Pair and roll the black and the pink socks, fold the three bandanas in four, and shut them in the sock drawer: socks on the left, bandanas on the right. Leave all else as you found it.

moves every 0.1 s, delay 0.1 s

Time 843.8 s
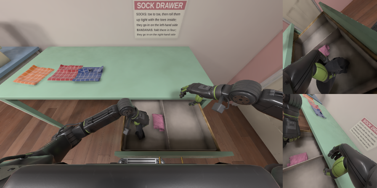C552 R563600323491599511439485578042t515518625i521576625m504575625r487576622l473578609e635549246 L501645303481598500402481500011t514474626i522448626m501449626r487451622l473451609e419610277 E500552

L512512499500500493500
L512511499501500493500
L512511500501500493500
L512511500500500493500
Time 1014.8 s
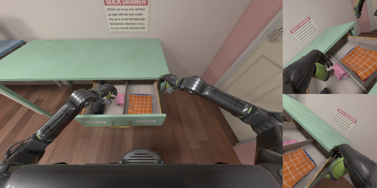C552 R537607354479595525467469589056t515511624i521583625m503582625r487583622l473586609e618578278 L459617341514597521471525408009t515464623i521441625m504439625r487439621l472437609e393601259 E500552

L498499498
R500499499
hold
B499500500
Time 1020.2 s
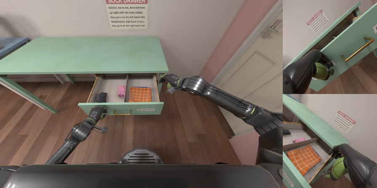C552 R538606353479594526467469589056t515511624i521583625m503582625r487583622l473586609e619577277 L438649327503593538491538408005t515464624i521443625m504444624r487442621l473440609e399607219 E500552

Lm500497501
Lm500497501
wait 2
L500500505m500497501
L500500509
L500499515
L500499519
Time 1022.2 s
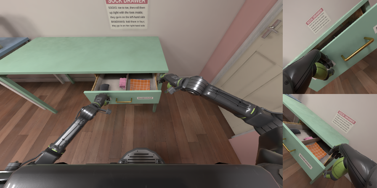C552 R538606353479594526467469589056t515511624i521583625m503582625r487583622l473586609e619577277 L438649354504592539492539408006t515464624i521443625m504442626r487442621l473440609e401611244 E500552

L499498521
L500498521
L500498522m500498500
L500499522501500500500
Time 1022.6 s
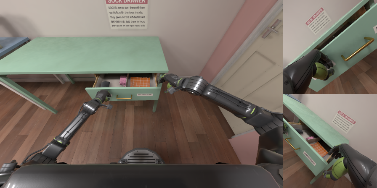C552 R538606353479594526467469589056t515511624i521583625m503582625r487583622l473586609e619577277 L438649362504592540492540409006t515464624i521443625m504442626r487442621l473440609e403611252 E500552

L499499521
L500498520
L500498521
L500498521501500499500
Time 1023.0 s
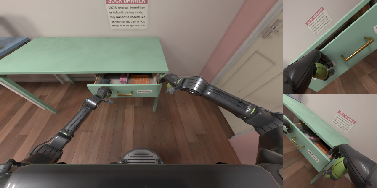C552 R538606353479594526467469589056t515511624i521583625m503582625r487583622l473586609e619577276 L438650372504591541492541409006t515464624i521443625m504442625r487442621l473440609e405611260 E500552

L500498521m499498501
L500498521
L499498521
L499498520501500500500
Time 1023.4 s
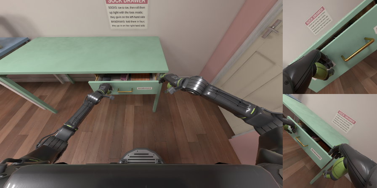C552 R538606353479594526467469589056t515511624i521583625m503582625r487583622l473586609e619577276 L438650380504591542492542410006t515464624i521443625m504443625r487442621l473440609e408610267 E500552

L499499520m500497501
L499498521
L499498521
L499498520
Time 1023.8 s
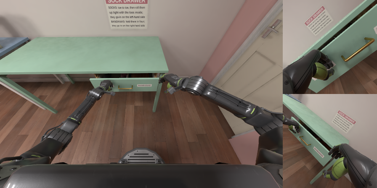C552 R538606353479594526467469589056t515511624i521583625m503582625r487583622l473586609e619577276 L438650389504590543492543410006t515464624i521443625m504443625r487442621l473440609e411607275 E500552

L499498515501500500500
L499498510
hold
L500498501
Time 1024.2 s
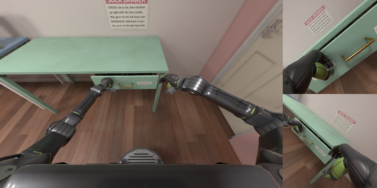C552 R538606353479594525467469589056t515511624i521583625m503582625r487583622l473586609e619577276 L437650396504590543492543410006t515464624i521443625m504442626r487442621l473440609e414605281 E500552

hold
hold
Lm500498500
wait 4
L500499503
L500499505
L500499506m500497500
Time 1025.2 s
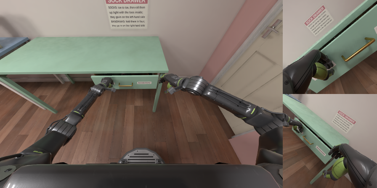C552 R538606353479594526467469589056t515511624i521583625m503582625r487583622l473586609e619577276 L437650397504590544492544410006t515464624i521443625m504443625r487442621l473440609e415604282 E500552

L500498506
L500498506m500496501
L500498505
L500498505
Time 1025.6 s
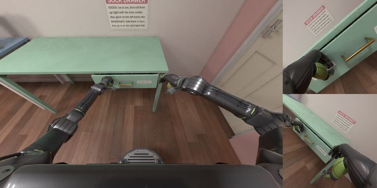C552 R538606353479594525467469589056t515511624i521583625m503582625r487583622l473586609e619577276 L437650400504590543492544410006t515464624i521443625m504443624r487442621l473440609e416603284 E500552

L501498506
L501498506
L501498506
L500498506
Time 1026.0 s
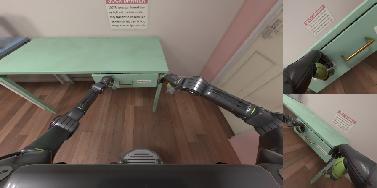C552 R538606353479594526467469589056t515511624i521583625m503582625r487583622l473586609e619577276 L437650402504590543492544410006t515464624i521443625m504442625r487442621l473440609e417601287 E500552

L500498506m500498501
L500498505
L501498505
L501498506
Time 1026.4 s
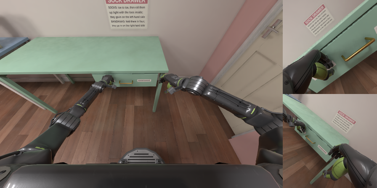C552 R538606353479594526467469589056t515511624i521583625m503582625r487583622l473586609e619577276 L437650405504590544492544410006t515464624i521443625m504442625r487442621l473440609e418599290 E500552

L501499506
L501499506
L501499505
L500499498
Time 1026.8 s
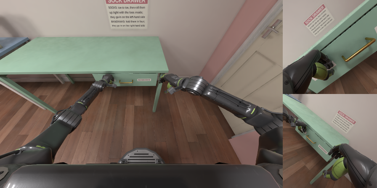C552 R538606353479594526467469589056t515511624i521583625m503582625r487583622l473586609e619577276 L437650407504590544492544411005t515464624i521443625m504445625r487442621l473440609e420598293 E500552

Lm499493502
L500500499
Lm499496501
hold
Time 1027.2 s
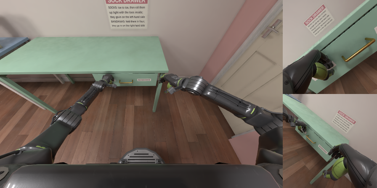C552 R538606353479594525467469589056t515511624i521583625m503582625r487583622l473586609e619577276 L437649407504590544492544411006t515464624i521443625m504443625r487442621l473440609e419598292 E500552

hold
hold
L500499494t500501500i500499500m500495500r500499500l500499500
L500498488t500503500i500496500m500493500r500497500l500496500
L500497478m500497499
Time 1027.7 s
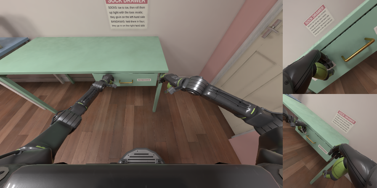C552 R538606353479594525467469589056t515511624i521583625m503582625r487583622l473586609e619577276 L437649406504590544492544411008t515464624i521443625m503440626r487442621l473440609e419599291 E500552

Rt500499500i500501500m501501500r500501500 L500494470499501500500t500505500i500494500m500498499r500495500l500495500
L499493469
R500499498t500497500i500502500m500503500r500503500l500502500 L500492473499501499500t500507500i500494500m500496500r500493500l500494500
R500499498 L502493478
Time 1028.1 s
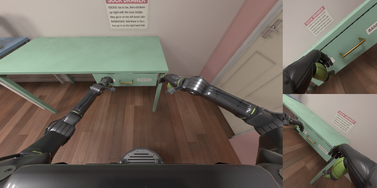C552 R538606353479594526467469589058t515511624i521583625m504583625r487584622l473586609e619577276 L437647395504590543491543410017t515469624i521437625m504436625r487437621l473435609e412605280 E500552

R500499498t500496500i500503500m500504500r501503500 L502492481499501499500t500507500i500494500m500494500r500494500l500494500
R500499498l500502500 L502491483499502500500t500505500i500495500m500495500r500495500l500495500
R500499497t500497500i500504500m500503500r500503500 L501490484499502500500t500506500i500494500m500494500r500495500l500494500
R500499497l500502499 L501491483499501499500t500506500i500495500m500495500r500495500l500494500
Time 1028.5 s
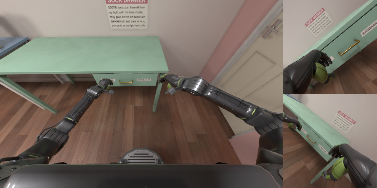C552 R538606352479594525467469589064t515507624i521586625m504587625r488587622l473588609e619577276 L438644386506591542490542410030t515476624i521431625m504430625r487430621l473428609e407606273 E500552

R500499497t500497500i500503500m500503500r500504500l500503499 L502491483499501499500t500506500i500494500m500495500r500494500l500494500
L502491483499502499500t500506500i500494500m501494500r500494500l500494500
R500499498t500496500i500503500m500503500r500503500l500503499 L502490484499502499500t500505500i500495500m501495500r500495500l500495500
R500499497 L502491484t500506500i500494500m500494500r500494500l500494500
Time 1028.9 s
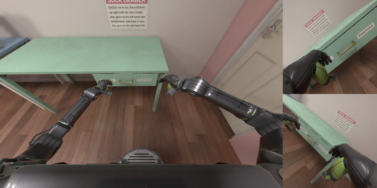C552 R538606351479594526467469589069t515505624i521589625m504589625r487590622l473592608e619577275 L439641380508591540489541410042t515482624i521425625m503425625r487424622l473422610e403606267 E500552

R500499497t500496500i500504500m500504500r500503500l500503499 L502490484499502500500t500505500m500495500r500495500
R500499497 L502490483t500507500i500493500m500493500r500493500l501496500
R500499497t500496500i500504500m500504500r500504500l499505498 L502490483499502499500i500496500m500496500l500497500
R500499497 L502489483t500507500i500493500m500493500r500493500l500496499
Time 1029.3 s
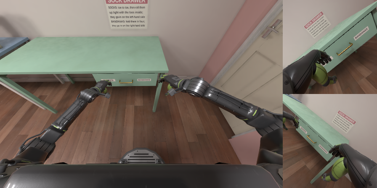C552 R538606351479594526467469589077t515501624i521593625m504593625r487593622l473593608e620577275 L439637373509592539487540409055t515488624i521418625m504418625r487417622l472415610e398604263 E500552

R500499497t500496500i499504500m500504500r500505500l500503498 L502487484499501499500i500496500m500496500r500496500l500498500
R500499497r500503500l500502499 L502487483499502499500t500507500i500493500m500493500r500493500l500494498
Rt501496500i500504500m500505500r500504500l500503498 L502487483499502499500i500496500m500496500r500496500l500495498e487490493
R500499497r500503500 L502488483t500508500i500492500m500492500r500493500l500492497
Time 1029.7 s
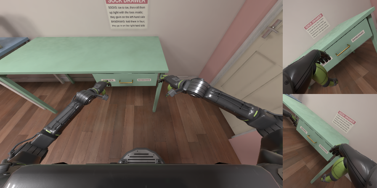C552 R538606350479594526467469589087t514496624i521598625m504597625r487598622l473596606e620577274 L440632365511592538485539409071t515496624i521410625m504410625r487410622l472409609e394602258 E500552

R500499497t500496500i500503500m500504500r500504500l499505497 L502487483499502500500t501504500i500496500m500496500r500496500l499494498
R500499497t500497500i500503500m500503500r500503500 L502487483499502500500t501508500i500495501m500492500r500492500l499491496
R500499497t500496499i500504499m500504500r500504500l499506497 L502486484499502499500t500505500i500495500m500495500r500495500
R500499497r500504500l499506497 L503486484498502499500t500507499i500495500m500492500r500493500l500494497
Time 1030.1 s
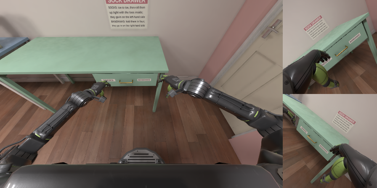C552 R538606349479594526467469589096t515491624i521602625m504602625r487602622l473598606e620577274 L441627358513592536483538409086t515504624i521403625m504403625r487402622l472402606e389599255 E500552

R500499497t500497499i500502499m500503500 L502487484i500494499r500495500
Rl500503498 L502490487499501499500t500504499i500495499m500495500r500495500l500497498
R501499498 L501493491l500498499
hold
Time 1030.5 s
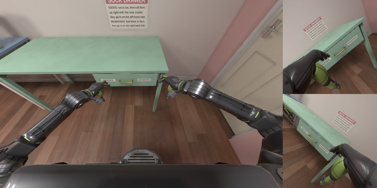C552 R538606348479594526467469589096t515488623i521602626m504606625r487606622l472604603e620577274 L442622352514593534482536409096t515510623i521395625m504395625r487395622l472397603e386595252 E500552

Lt500501500
hold
hold
R500499499
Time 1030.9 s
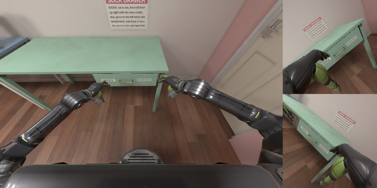C552 R538606348479594526467469589096t515488623i521602625m504606625r487606622l473602604e621577274 L442621351515593534482536409096t515513623i521394624m504394625r487393622l472396602e385594252 E500552

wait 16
Rl499502499
hold
hold
hold
hold
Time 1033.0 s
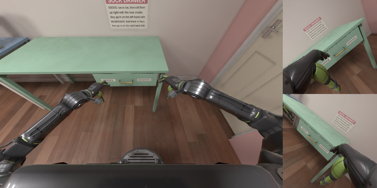C552 R538606348479594525467469589096t515488623i521602625m504606625r487606622l472604602e621577274 L442621351515593534482536409096t515512623i521394624m504394625r487393622l472396602e385594252 E500552

hold
hold
hold
hold
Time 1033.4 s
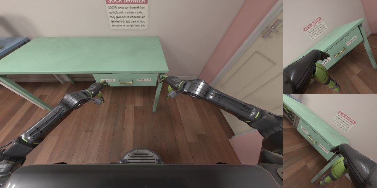C552 R538606348479594525467469589096t515488623i521602625m504606625r487606622l472604602e621577274 L442621351515593534482536409096t515512623i521394624m504394625r487393622l472395602e385594252 E500552

hold
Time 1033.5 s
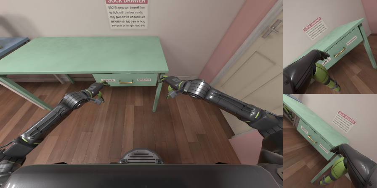C552 R538606348479594525467469589096t515488623i521602625m504606625r487606622l472604602e621577274 L442621351515593534482536409096t515512623i521394624m504394625r487393622l472396602e385594252 E500552

hold
hold
hold
hold
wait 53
done
